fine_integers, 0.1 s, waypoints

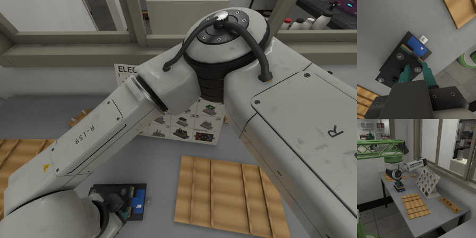R 460 366 92, 0 0 -100, -58 -81 0, 32. Base. Camera 511 197 528, 52 2 -85, 3 -100 0
45975,36649,9194,-29885,9577,-16,3192,0,0,0

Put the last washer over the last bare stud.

46086,36277,10810,-29974,9590,23,3210,3,-65,-1
